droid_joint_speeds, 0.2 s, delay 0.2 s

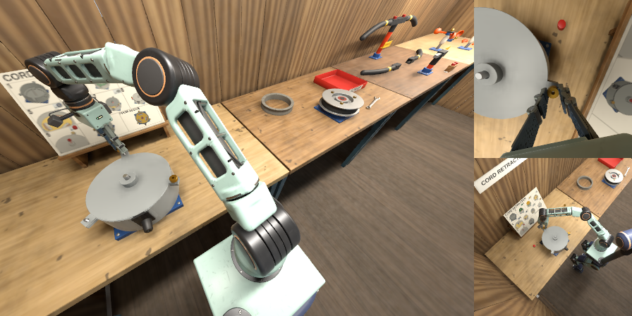R joints -4 49 44 60 -32 82 -79, 590 264 1017, 0 -1 -100, 86 50 0, 25. Torso joints 330. Base. Camera -15 95 1461, 54 -34 -77, -52 -85 0

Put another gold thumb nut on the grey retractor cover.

[0.01, 0.02, -0.01, 0.05, -0.01, -0.06, 0.01, 0.89, 0.000, 0.000, 0.000, 0.00]
